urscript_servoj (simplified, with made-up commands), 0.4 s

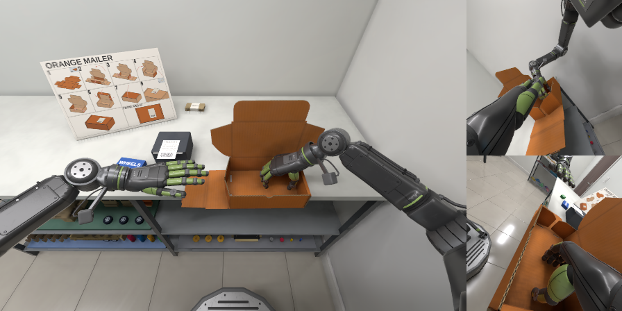R joints 47 45 -52 99 87 -70 -42, 451 -147 819, -1 1 -100, 15 99 1, 59, tips 15 10 124, 21 84 125, 4 84 125, -13 85 122, -27 87 109. L joints 23 63 -35 112 126 -51 -72, 377 147 880, 8 -54 -84, -10 83 -55, 29, tips 56 -104 74, 27 -143 97, 5 -153 102, -18 -145 97, -40 -123 86. Torso joints 369. Base. Head 0 47. Camera 102 0 1337, 68 0 -73, 0 -100 0
right: servoj([0.8279, 0.7915, -0.9006, 1.7299, 1.5196, -1.2302, -0.7265])
right: rq_move(98)
right: set_thumb([0.015, 0.010, 0.124])
right: set_index([0.021, 0.084, 0.125])
right: set_middle([0.004, 0.084, 0.125])
right: set_ring([-0.013, 0.085, 0.122])
right: set_little([-0.027, 0.087, 0.109])
left: servoj([0.4031, 1.0946, -0.6113, 1.9557, 2.2051, -0.8897, -1.2570])
left: rq_move(178)
left: set_thumb([0.056, -0.104, 0.074])
left: set_index([0.027, -0.143, 0.097])
left: set_middle([0.005, -0.153, 0.102])
left: set_ring([-0.018, -0.145, 0.097])
left: set_little([-0.040, -0.123, 0.086])
set_torso([0.369])
set_base([0.000, 0.000, 0.0000])
set_head([-0.0001, 0.8194])

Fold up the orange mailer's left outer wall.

right: servoj([0.8047, 0.7843, -0.9058, 1.7069, 1.5108, -1.2063, -0.7566])
right: set_thumb([0.014, 0.011, 0.124])
right: set_ring([-0.013, 0.084, 0.122])
left: servoj([0.4081, 1.0907, -0.6148, 1.9518, 2.2015, -0.8917, -1.2527])
left: set_thumb([0.056, -0.104, 0.075])
left: set_index([0.027, -0.144, 0.097])
left: set_middle([0.005, -0.154, 0.102])
set_base([0.000, 0.000, 0.0006])
